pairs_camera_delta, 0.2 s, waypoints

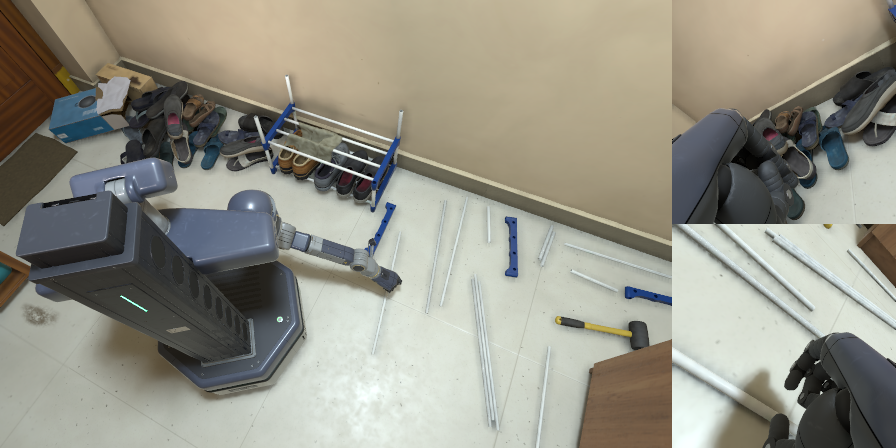R 209 241 1599, 5 47 88, 96 21 -17, 13, tips 17 27 106, 18 67 108, 6 43 74, -10 40 66, -22 39 60. L -687 -186 1523, 9 15 99, -9 99 -14, 0, tips 21 -44 80, 17 -47 124, 7 -43 74, -10 -40 66, -22 -38 60. Base. Camera 1586, -5 -48 -88

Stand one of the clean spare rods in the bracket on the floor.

R: position x=+1 y=+0 z=+1 rotation rx=-0.1 ry=+0.0 rz=-0.1 thumb thumb_x=+0 thumb_y=+0 thumb_z=+0 index index_x=+0 index_y=+0 index_z=+0 middle middle_x=+0 middle_y=+0 middle_z=+0 ring ring_x=+0 ring_y=+0 ring_z=-1 little little_x=+0 little_y=+0 little_z=+0 | L: position x=+0 y=+0 z=+0 thumb thumb_x=+1 thumb_y=+0 thumb_z=+0 index index_x=-1 index_y=+0 index_z=+1 middle middle_x=+0 middle_y=+0 middle_z=+0 ring ring_x=+0 ring_y=+0 ring_z=+0 little little_x=+0 little_y=+0 little_z=+1 | base forward=+0 left=+0 turn_left=+0.0
